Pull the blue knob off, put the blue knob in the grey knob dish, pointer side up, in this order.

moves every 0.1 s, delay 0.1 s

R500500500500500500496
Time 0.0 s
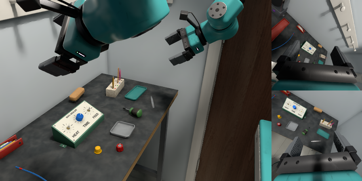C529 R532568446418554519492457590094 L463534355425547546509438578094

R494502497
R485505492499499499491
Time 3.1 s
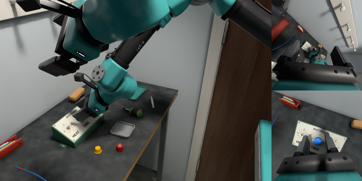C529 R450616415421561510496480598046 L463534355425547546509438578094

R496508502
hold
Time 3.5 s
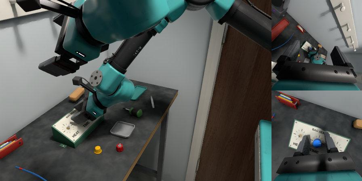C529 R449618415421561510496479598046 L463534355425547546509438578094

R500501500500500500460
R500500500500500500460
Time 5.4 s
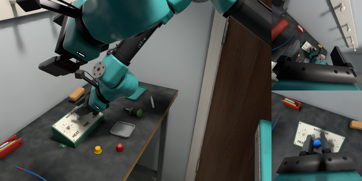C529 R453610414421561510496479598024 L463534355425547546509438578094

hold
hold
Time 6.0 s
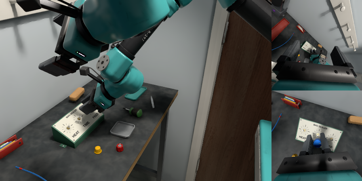C529 R459609414425565511499483598024 L463534355425547546509438578094

R551509502492508488500
R549517501492508488500
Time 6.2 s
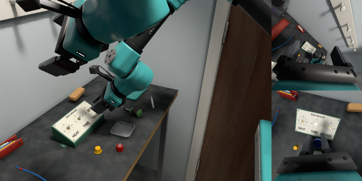C529 R473610414433573512506489599024 L463534355425547546509438578094

R540524501493508489500
R529530501494507490500
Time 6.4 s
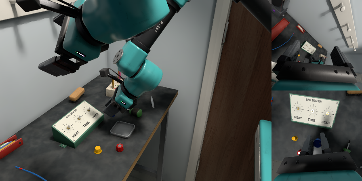C529 R482615415440579512511494599024 L463534355425547546509438578094

R518530501495505492500
R510528500496504493500
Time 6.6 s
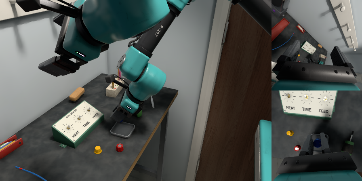C529 R486620415444582511515496599024 L463534355425547546509438578094

R504522500497503495500
R502516500498503496500
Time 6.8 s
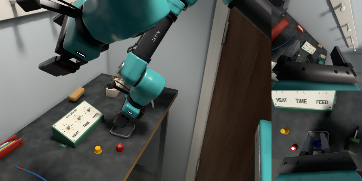C529 R488626415449585511517498598024 L463534355425547546509438578094

R501510500
R500507500499501499500
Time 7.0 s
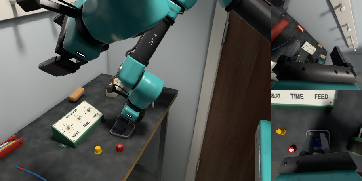C529 R488629415451587511519499598024 L463534355425547546509438578094

R500504500
hold
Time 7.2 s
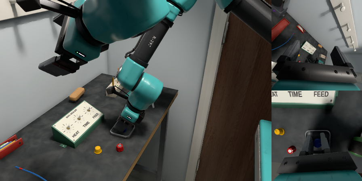C529 R488630415452587510520500598024 L463534355425547546509438578094

hold
R500501500500500499511
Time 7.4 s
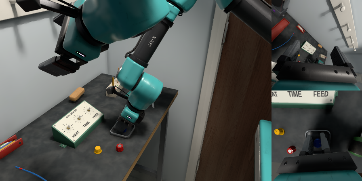C529 R488630415452587510520500598024 L463534355425547546509438578094

hold
hold
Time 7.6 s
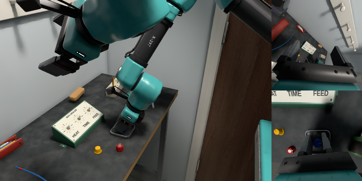C529 R488630415452587510520499598034 L463534355425547546509438578094

hold
R500498500500500501500
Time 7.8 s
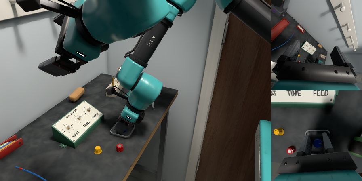C529 R488630415452587510520499598035 L463534355425547546509438578094

R501490500500500502500
R502480500501500503505
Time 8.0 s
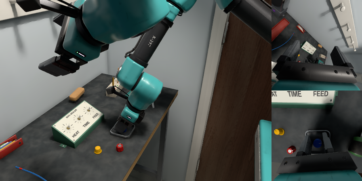C529 R488629415452587510520500598035 L463534355425547546509438578094

R506469499501500505500
R510461497501500507524
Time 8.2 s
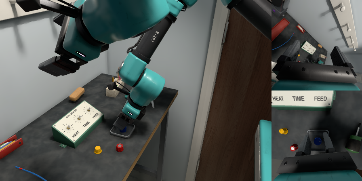C529 R489624415449585511520499598040 L463534355425547546509438578094

R515454496501500508500
R518454496502500507536
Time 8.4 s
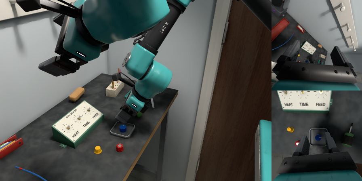C529 R491615414444582511520500598053 L463534355425547546509438578094

R517463496502500506500
R512475497501500505500
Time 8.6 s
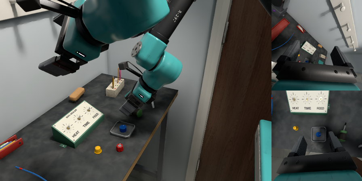C529 R495604413440579512520500598071 L463534355425547546509438578094

R506488499
hold
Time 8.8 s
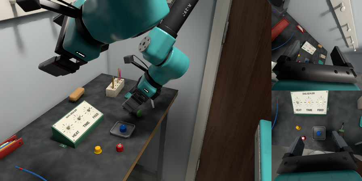C529 R498600413437577513520500598085 L463534355425547546509438578094

hold
hold
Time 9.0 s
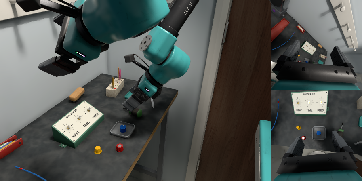C529 R498600413437577513520500598085 L463534355425547546509438578094

hold
hold
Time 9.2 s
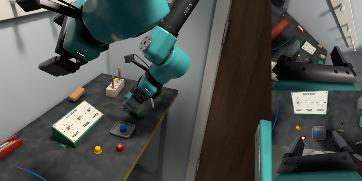C529 R498600413437577513520500598085 L463534355425547546509438578094

hold
hold
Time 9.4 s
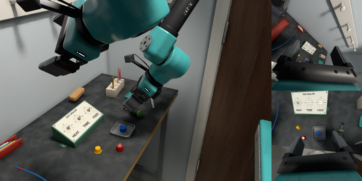C529 R498600413437577513520500598085 L463534355425547546509438578094

hold
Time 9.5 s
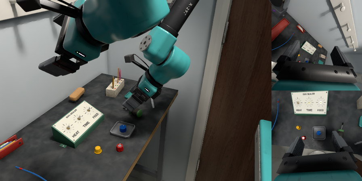C529 R498600413437577513520500598085 L463534355425547546509438578094

hold
hold
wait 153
done
